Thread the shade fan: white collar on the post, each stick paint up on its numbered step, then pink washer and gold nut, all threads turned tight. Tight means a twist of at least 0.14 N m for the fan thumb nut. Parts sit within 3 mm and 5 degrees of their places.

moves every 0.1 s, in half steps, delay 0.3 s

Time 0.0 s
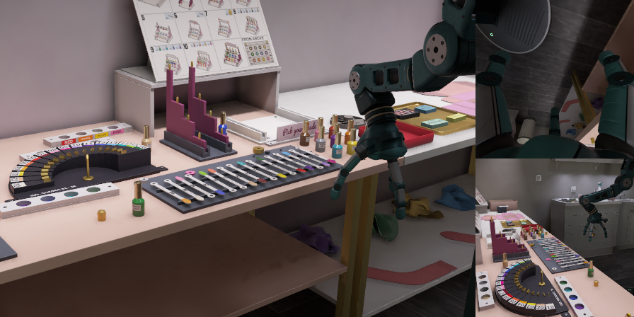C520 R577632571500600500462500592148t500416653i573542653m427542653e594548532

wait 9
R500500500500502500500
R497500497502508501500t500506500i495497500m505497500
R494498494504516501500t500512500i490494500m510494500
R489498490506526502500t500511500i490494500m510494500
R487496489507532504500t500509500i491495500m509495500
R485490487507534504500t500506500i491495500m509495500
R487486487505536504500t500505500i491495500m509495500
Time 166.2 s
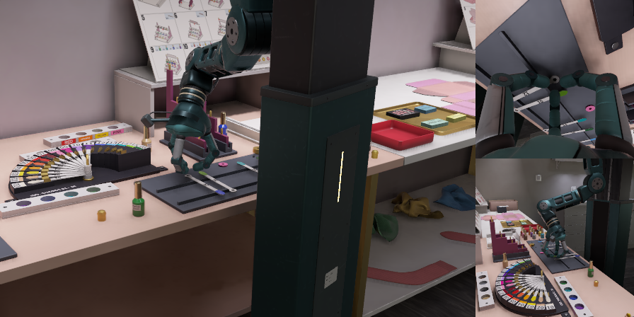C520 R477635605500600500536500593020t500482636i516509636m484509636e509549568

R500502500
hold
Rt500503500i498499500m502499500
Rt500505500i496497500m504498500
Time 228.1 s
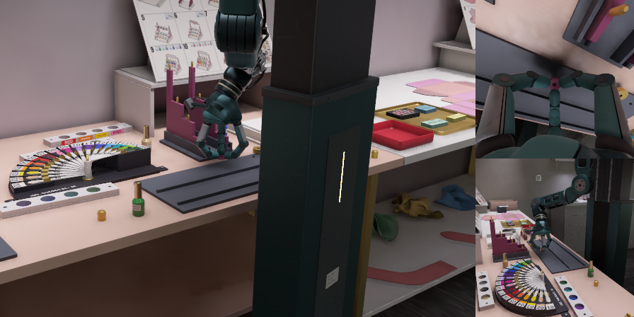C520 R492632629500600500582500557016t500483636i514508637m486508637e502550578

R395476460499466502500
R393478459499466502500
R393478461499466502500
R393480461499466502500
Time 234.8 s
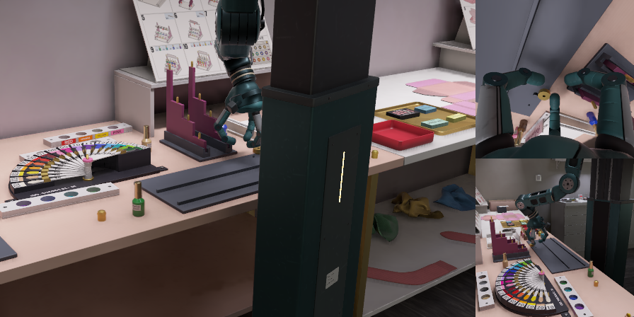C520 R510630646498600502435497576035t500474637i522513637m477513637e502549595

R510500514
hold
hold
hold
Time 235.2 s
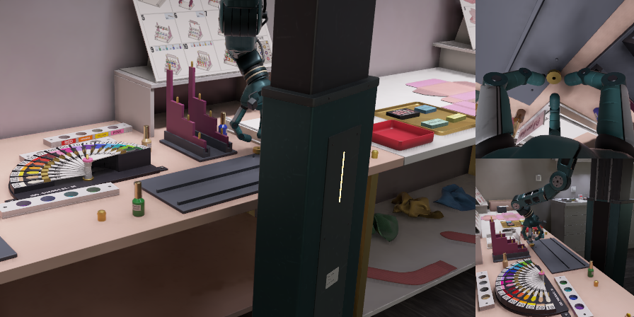C520 R518631655500600499427501569035t500474637i522513637m477513637e503546607

hold
hold
hold
R501514498499500502500
R501524498
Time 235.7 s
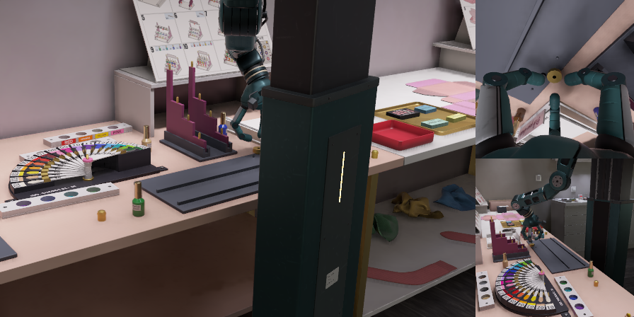C520 R518631655501600500427501569035t500474637i522513637m477513637e503546607

R501526498499502502500
R500522500
R500518500
R500516500
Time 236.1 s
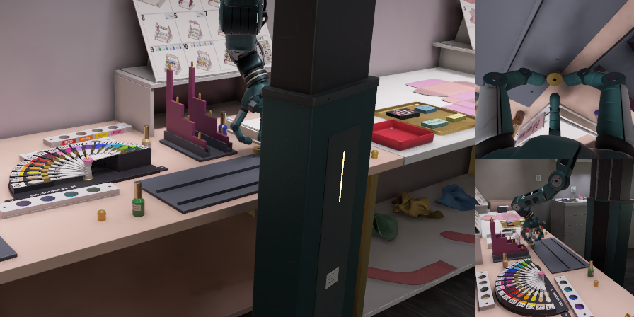C520 R518634655500600500427500569035t500474637i522513637m477513637e504545609

R500512500
R499508502
hold
hold
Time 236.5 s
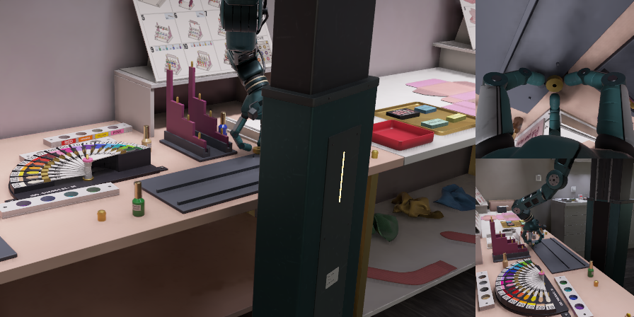C520 R518638655499600499428500569035t500474637i522513637m477513637e504544612

hold
R501500498t500507500i495497500m505497500
hold
hold
Rt500500499i499499499m502499499
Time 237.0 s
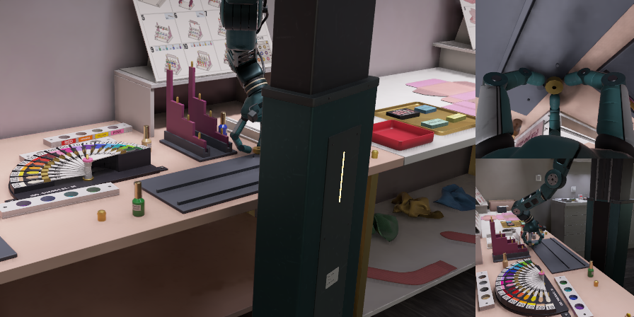C520 R518639655499600499428500569035t500474637i522513637m477513637e504544613

Rt500501498i495497497m505497497
Rt500505496i492495494m509495494
Rt500507496i490494493m510494493
Ri492495494
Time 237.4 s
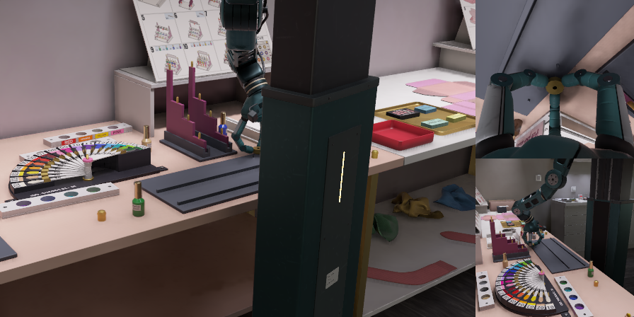C520 R518639655499600500428500569026t500479636i518511637m481511637e504544613

Ri492495495m508495495
hold
hold
R500496500
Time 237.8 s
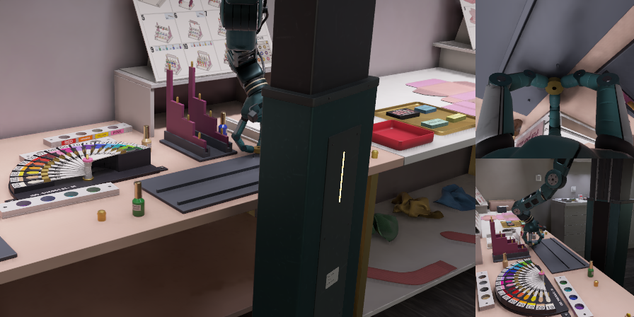C520 R518639655499600499428500569023t500480635i517510635m483510636e504544613

R500488500
R499474497500498500500
R492462493502494501500
R472458476502482501500
R450460459502472501500
R437466446501464498500
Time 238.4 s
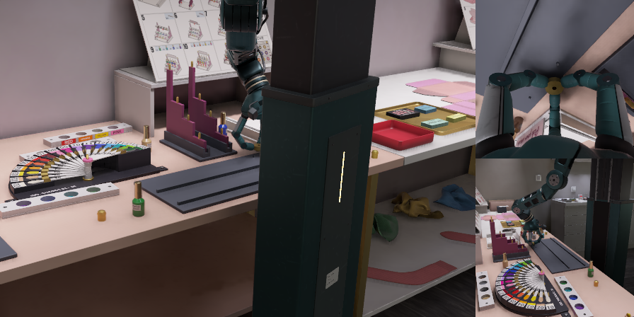C520 R518636655500600500428500569023t500480635i517510635m483510636e504545611

R434470445501460498500
R431476448500460500500
R429480452499460502500
R426484455499460502500
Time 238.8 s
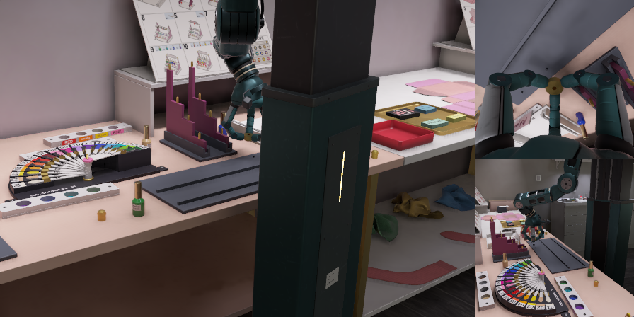C520 R509628648500600501417499555023t500480635i517510635m483510636e501549595

R424488457499460502500
R423492458499460502500
R423496458499460502500
R422496462500460500500i492494495m508494495
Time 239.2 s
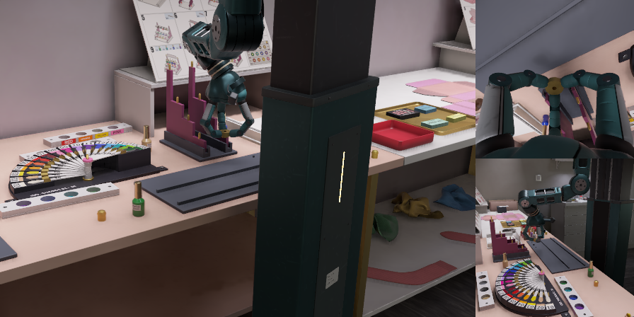C520 R495623638500600501404500529023t500480635i517510635m483510636e502550583

R422496462500460500500i492494495m508494495
R419496464499460502500i492494495m508494495
R420498462499460502500i492494495m508494495
R420496462499460502500i493494495m507494495
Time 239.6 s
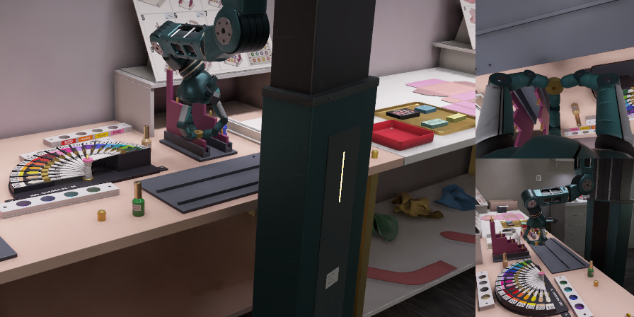C520 R478622629500600501400500500023t500480635i517510636m483510636e504550580

R421496460497460501500i493494495m507494495
R420494462497462501500i493494495m507494495
R421492460500460500500i493494495m507494495
R419490459500460500500i493494495m507494495
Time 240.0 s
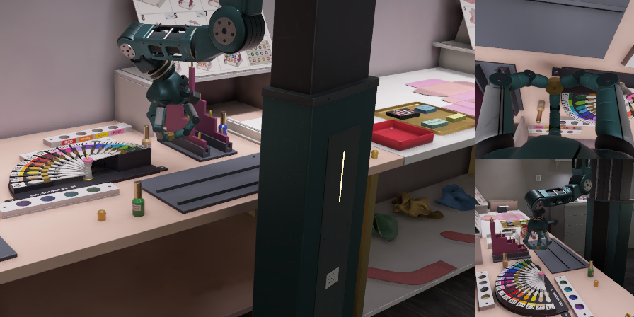C520 R460621620500600501405500468022t500480635i517510636m483510636e499550583

R419490459498460499500i493493495m507494495
R419492459498460499500i493493495m507494495
R421492460498462499500i493493495m507494495
R426492463499464502500i493493494m507494495
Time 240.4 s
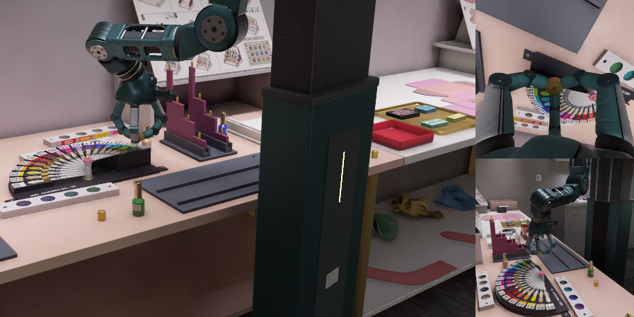C520 R445620613500600501416501445022t500480635i517510636m483510636e493549584

R435492468499468502500i493493494m507494495
R453496476500476500500i493493494m507494495
R471496484500486500500i493493495m507494495
R487498494i493493495m507494495
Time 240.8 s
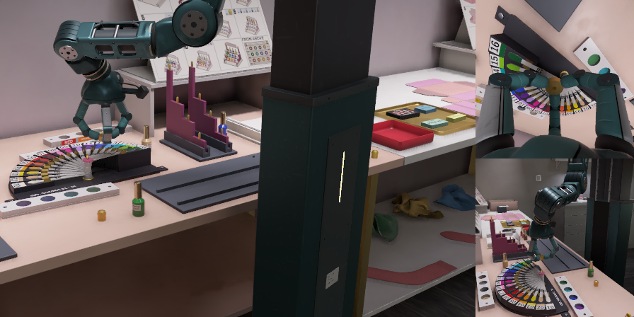C520 R429618604500600501435501424022t500480635i517510636m483510636e481547584

R496500499499498502500t500503498i496495497m504496497
Ri496495497m504496497
R502500501i496495496m504496497
Rt500504498i496495497m504496497
